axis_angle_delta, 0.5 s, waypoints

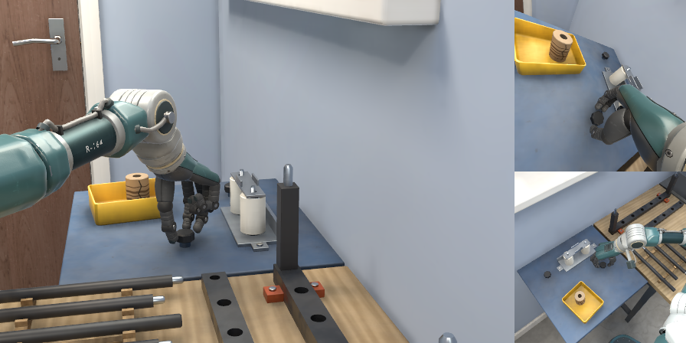R 390 -284 828, -1 0 -100, 88 48 0, 35, tips 15 23 124, 24 71 125, 6 75 125, -10 41 66, -22 39 60. Base. Camera -19 -1125 1197, 52 80 -29, 84 -54 0

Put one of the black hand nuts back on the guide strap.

position: 0.0 0.0 -0.4; gripper: 2.3; thumb: 0.0 0.4 0.0; index: 0.0 -0.5 0.0; middle: 0.0 -0.8 0.0; ring: 0.0 0.0 0.0; little: 0.0 0.0 -0.1
base: 0.0 0.0 0.0
